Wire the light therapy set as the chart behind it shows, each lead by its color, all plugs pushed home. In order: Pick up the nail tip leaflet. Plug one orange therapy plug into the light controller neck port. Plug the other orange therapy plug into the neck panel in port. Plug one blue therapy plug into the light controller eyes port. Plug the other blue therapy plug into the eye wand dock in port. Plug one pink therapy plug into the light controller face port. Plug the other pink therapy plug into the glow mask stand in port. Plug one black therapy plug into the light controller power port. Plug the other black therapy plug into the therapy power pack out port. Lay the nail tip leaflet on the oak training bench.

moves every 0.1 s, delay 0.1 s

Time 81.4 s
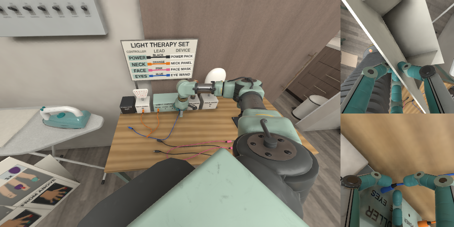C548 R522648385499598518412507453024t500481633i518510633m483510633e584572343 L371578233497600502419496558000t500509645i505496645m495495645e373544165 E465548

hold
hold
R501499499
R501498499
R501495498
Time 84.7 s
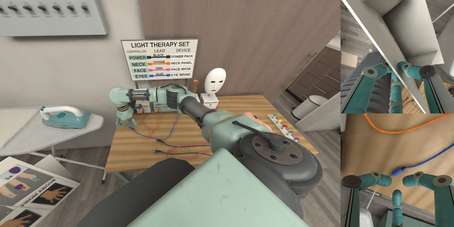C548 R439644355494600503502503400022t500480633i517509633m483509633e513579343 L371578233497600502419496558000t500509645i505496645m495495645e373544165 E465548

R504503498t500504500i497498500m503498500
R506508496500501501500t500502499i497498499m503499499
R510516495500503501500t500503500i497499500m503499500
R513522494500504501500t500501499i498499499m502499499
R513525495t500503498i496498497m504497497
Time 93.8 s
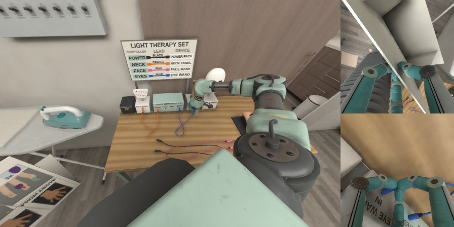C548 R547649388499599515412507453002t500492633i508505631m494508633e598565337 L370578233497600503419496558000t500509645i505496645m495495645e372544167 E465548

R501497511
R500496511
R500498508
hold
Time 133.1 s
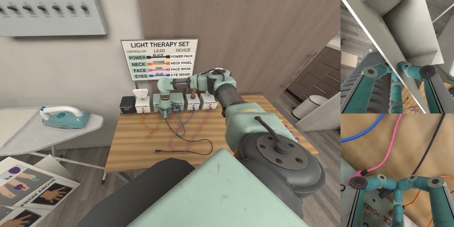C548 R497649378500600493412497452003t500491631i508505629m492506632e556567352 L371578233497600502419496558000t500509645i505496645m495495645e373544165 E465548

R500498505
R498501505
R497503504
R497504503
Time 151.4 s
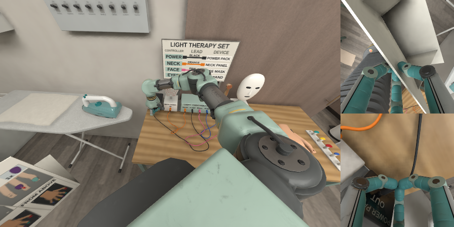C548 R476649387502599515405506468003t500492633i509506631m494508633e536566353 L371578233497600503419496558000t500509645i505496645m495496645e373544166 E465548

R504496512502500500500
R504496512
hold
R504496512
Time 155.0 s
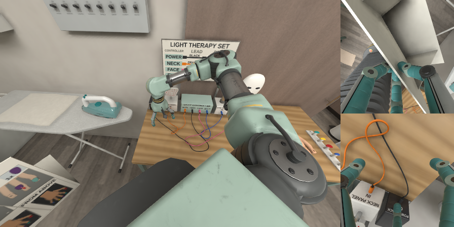C548 R492632360506599510402504517136t500425647i566538647m434538647e554549353 L371578233497600502419496558000t500509645i505496645m495496645e373544165 E465548

R534491471497523502500t500495500
R535491471497522502500
R534491471497522502500
R535492471498522502500
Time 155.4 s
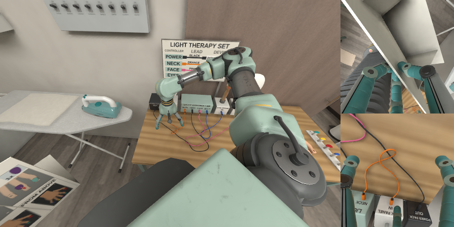C548 R504629350505600505409502542142t500418647i571541646m429541647e566546352 L371578233497600502419496558000t500509645i505496645m495496645e373544165 E465548

R534491471498522502500
R535491471498522502500
R534491472498522503500
R533492472499521503500
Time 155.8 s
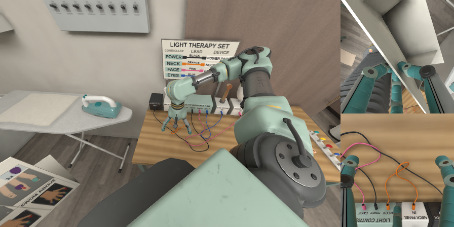C548 R515627340503600502424501564142t500417647i571541646m429541647e578545348 L371578233497600502419496558000t500509645i505496645m495496645e373544165 E465548

R531492474499520502500
R525493479499516501500
R518495485499512501500
hold
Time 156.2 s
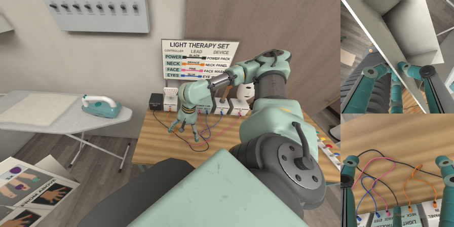C548 R524624332500600501440500580142t500417647i571541646m429541647e590545342 L371578233497600502419496558000t500509645i505496645m495496645e372544166 E465548

R505499496
hold
R501499499
hold
B500500499
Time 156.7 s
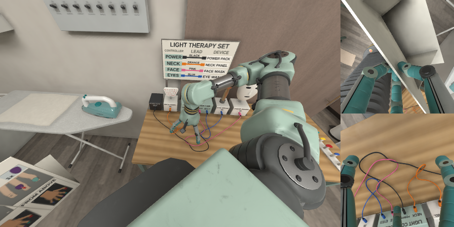C548 R526624331500600500443500582142t500417647i571541646m429541647e593546341 L371578233497600502419496558000t500509645i505496645m495496645e373544166 E465548

B496498494
B488494483
B478490469
B469486456
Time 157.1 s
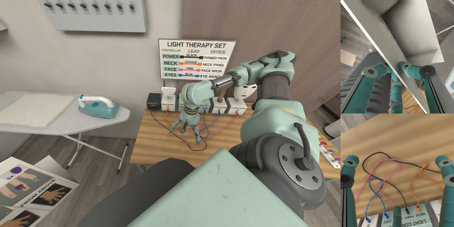C548 R527624331501600500443500582142t500417647i571541646m429541647e593545341 L371579233498600502419497558000t500509645i505496645m495496645e374544164 E465548

B461483445
B454480436
B448479428
B444477422
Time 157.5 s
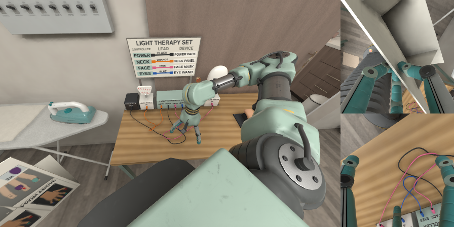C548 R527624330500600500443500582142t500417647i571541646m429541647e588546343 L371578232497600502419496558000t500509645i505496645m495496645e372544162 E465548

B441477418
B440476416
B441477417
B444477420
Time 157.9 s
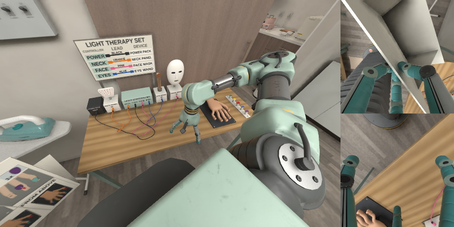C548 R526624331500600500443500582142t500417647i571541646m429541647e587546344 L371578233497600502419496558000t500509645i505496645m495496645e371544162 E465548

B447478426
B452480433
B459483443
B468486453
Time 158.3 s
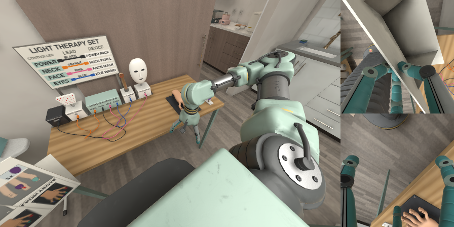C548 R525624331500600500443500582142t500417647i571541646m429541647e587546344 L370578233497600502419496558000t500509645i505496645m495496645e370544164 E465548

B476489466
B486493479
hold
hold
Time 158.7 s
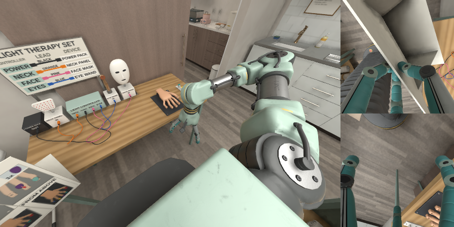C548 R525624332500600501443499582142t500417647i571541646m429541647e590546342 L370578234497600502419496558000t500509645i505496645m495496645e371544166 E465548

hold
hold
hold
hold
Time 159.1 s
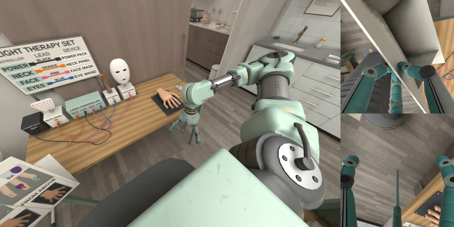C548 R526624331501600500443500582142t500417647i571541646m429541647e593546340 L371579233497600502419497558000t500509645i505496645m495496645e373544165 E465548

hold
hold
hold
hold
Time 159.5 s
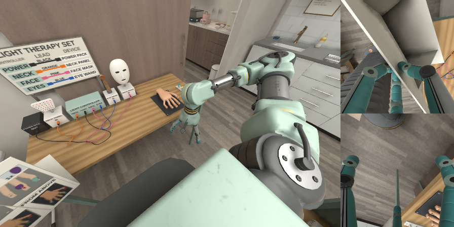C548 R526624331500600500443500582142t500417647i571541646m429541647e592546341 L371578233497600502419496558000t500509645i505496645m495496645e372544166 E465548

hold
hold
hold
E512499
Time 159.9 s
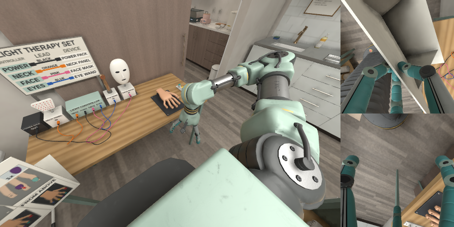C548 R526624331500600500443500582142t500417647i571541646m429541647e593546341 L371578233497600502419496558000t500509645i505496645m495496645e373544165 E465548

E539497
E573494
E602491
E614490
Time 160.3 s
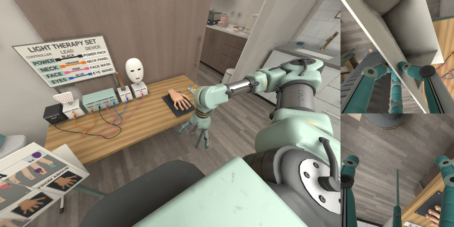C548 R542624326500600500457500590142t500417647i571541646m429541647e610546325 L373579254498600503429496570000t500509645i505496645m495496645e364544187 E474547

Lm527518474 E605491
Li473518474 E577493
Li474518474m526518474
Li475518474m525518474
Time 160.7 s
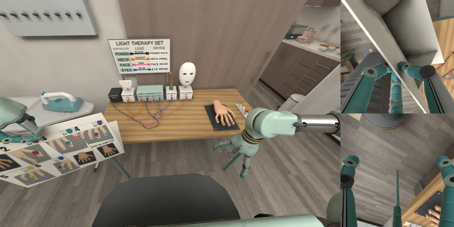C546 R578625302500600500496500600142t500417647i571541646m429541647e639547274 L394579303499600503463496593000t500509645i505496645m495496645e360545245 E498545

hold
Li476517475m524518475
Li477518475m523518475
hold
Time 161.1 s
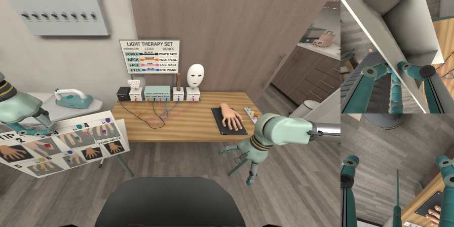C545 R581625299500600500500500600142t500417647i571541646m429541647e641547268 L398580308499600504467496594000t500509645i505496645m495496645e360545251 E500545

Li478518475m522518475
L503498499i477517476m523518476
L507499500500501500500i476517477m524517477
L515500501500502500500i475517477
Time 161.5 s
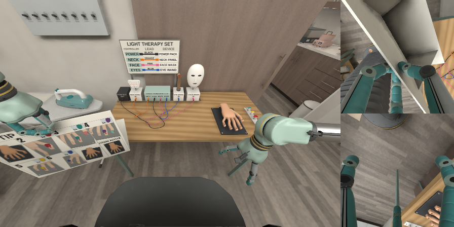C545 R581625299500600500500500600142t500417647i571541646m429541647e641547268 L398580308499600504467496594000t500509645i505496643m495496644e360545251 E500545

L524502502500503500500m525517477
L535503504500504500500i474518477m526518477
L545505505500505500500
L553506506499506500500
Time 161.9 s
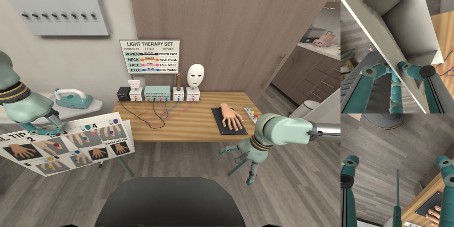C545 R581625299500600500500500600142t500417647i571541646m429541647e641547268 L406581309499600503470497595000t500509645i505496644m495496644e362545256 E500545

L557507506499507500500i473518476m527518476
L559507507499507499500
L560507507499507499500
L560508507499507499500
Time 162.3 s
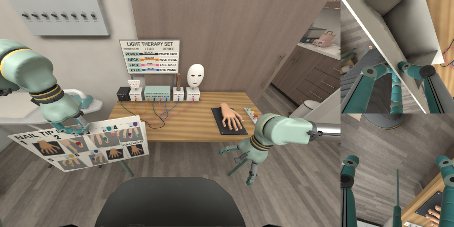C545 R581625299500600500500500600142t500417647i571541646m429541647e641547268 L425584311499600501478498597000t500509646i505496644m495496644e368544272 E500545

L559508507499507500500m528518475
L559508507499507500500
L559507507499507499500i472517475
L559507507499507499500
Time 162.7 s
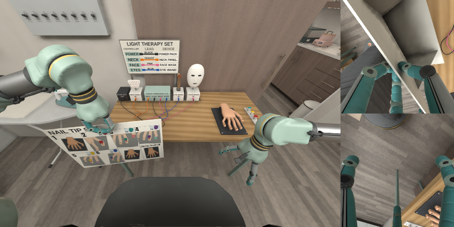C545 R581625299500600500500500600142t500417647i571541646m429541647e641547268 L446587314499600500486500599000t500509646i505496644m495496645e380544290 E500545

L558507506500506499500
L556508506500506499500
L554508506500505499500
L552508507499505500500
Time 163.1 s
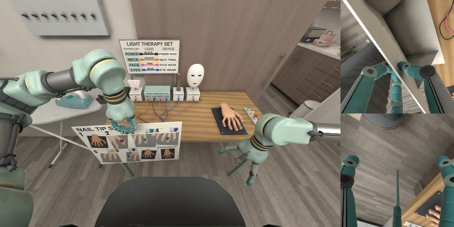C545 R581625298500600500500500600142t500417647i571541646m429541647e641547268 L465591316500600498493502600000t500509646i505496645m495496645e396546305 E500545

L549507508500504500500
L546508507500503500500
L542508507500502499500
L538508506500502499500
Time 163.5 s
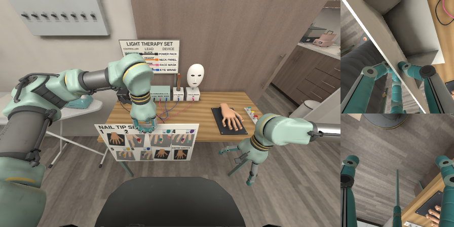C545 R581625298500600500500500600142t500417647i571541646m429541647e641547268 L482594319499600497498503600000t500509646i505496645m495496645e412548315 E500545

L533507506
L526506505
L519506503
L512504502
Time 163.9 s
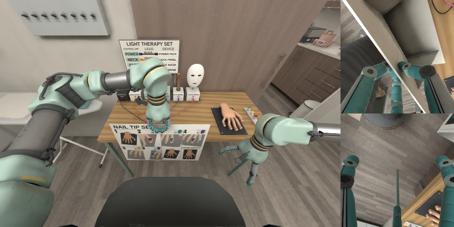C545 R581625298500600500500500600142t500417647i571541646m429541647e641547268 L494597322500600497499503600000t500509646i505496645m495496645e423550319 E500545

L507503501
hold
hold
hold
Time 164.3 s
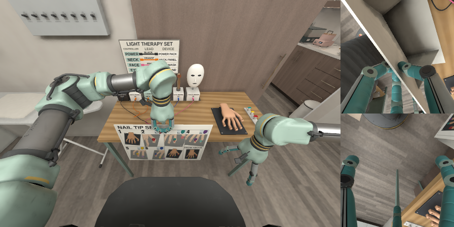C545 R581625298500600500500500600142t500417647i571541646m429541647e641547268 L496599323500600497499503600000t500509646i505496645m495496645e427551320 E500545

hold
hold
hold
L498498498
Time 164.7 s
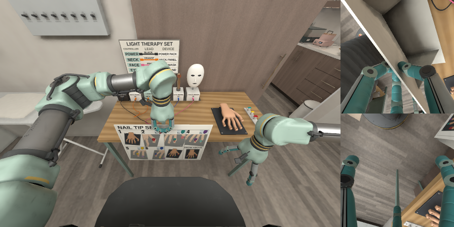C545 R581625298500600500500500600142t500417647i571541646m429541647e641547268 L496599322500600497499503600000t500509646i505496645m495496645e427551320 E500545

hold
hold
hold
L498499504500501500500
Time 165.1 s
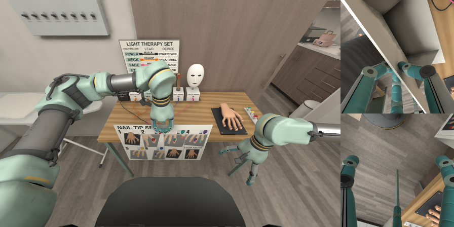C545 R581625298500600500500500600142t500417647i571541646m429541647e641547268 L496599322500600497499503600000t500509646i505496645m495496645e427551320 E500545

L498501508
L498503508
L498503504500500500500
L499502503
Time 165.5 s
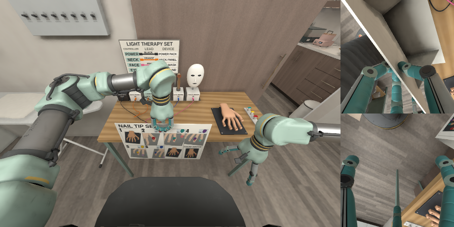C545 R581625298500600500500500600142t500417647i571541646m429541647e641547268 L496600325500600497500503600000t500509646i505496645m495496645e427551320 E500545

L499499505499500500500
L499496510
L499494515499500500500
L499493521499500500500
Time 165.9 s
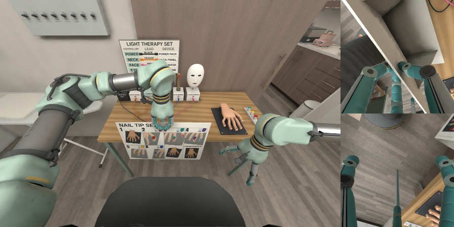C545 R581625298500600500500500600142t500417647i571541646m429541647e641547268 L496600327500600495500505600000t500509646i505496645m495496645e427551320 E500545

L499493524498500500500
L499493526498500500500
L499494527498500500500
L498496526499500500500
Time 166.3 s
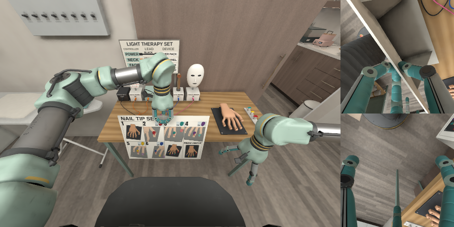C545 R581625299500600500500500600142t500417647i571541646m429541647e641547268 L496598336500600492500508600000t500510646i505496645m495496645e429548320 E500545

L498497525499500500500
L498498524499500500500
L499499522499500500500
L498500519
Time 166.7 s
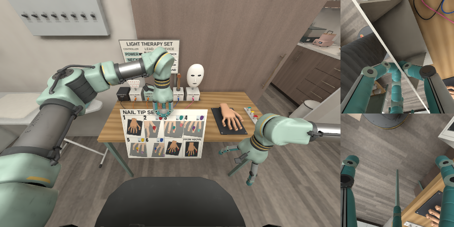C545 R581625298500600500500500600142t500417647i571541646m429541647e640547268 L496597344500599489500511599000t500511647i505496645m495496645e432546321 E500545

L498500515500500500500
L498500511
L499500508
L499500505
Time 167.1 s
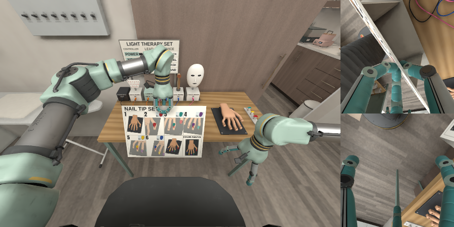C545 R580625298500600500500500600142t500417647i571541646m429541647e640547268 L496597350500599487500513599000t500511647i505496645m495496645e435544321 E500545

L499500502501500500500t500474482
hold
hold
hold
R491500502
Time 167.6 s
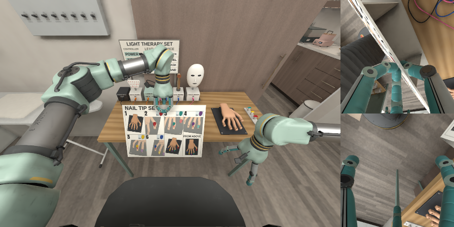C545 R580625298500600500500500600142t500417647i571541646m429541647e640547268 L496597351500599487500513599000t500512647i505496645m495496645e436544321 E500545

R481501505
R464503510
R451504515
R439505518
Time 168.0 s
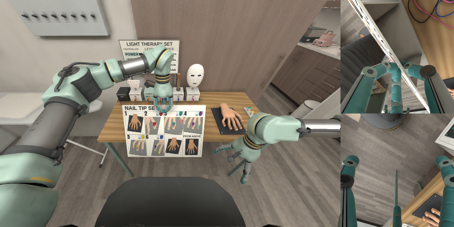C545 R573626301500600500500500600142t500417647i571541646m429541647e637546275 L496597351500599487500513599000t500512647i505496645m495496645e435544322 E500545

R435506520
R433506519
R434507517
R435507513
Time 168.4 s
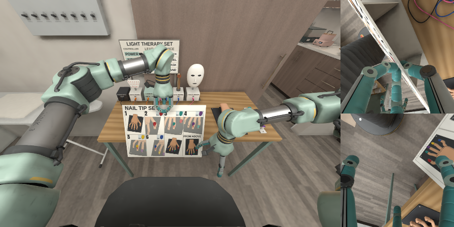C545 R552629308501600500500500600142t500417647i571541646m429541647e619545298 L496597351500599487500513599000t500512647i505496645m495496645e436544321 E500545

R437509509
R440509504
R441510501
R442510499
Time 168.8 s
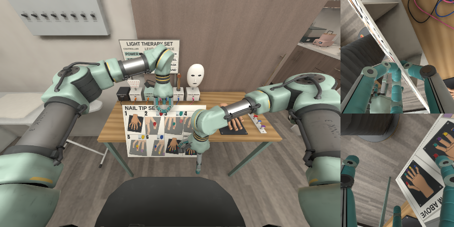C545 R531632311501600500500500600142t500417647i571541646m429541647e598546313 L496597350500599487500513599000t500512647i505496645m495496645e436544321 E500545

R442510499
R443510499
R444510500e447516511 Le501500500
R449510501 Le502505501
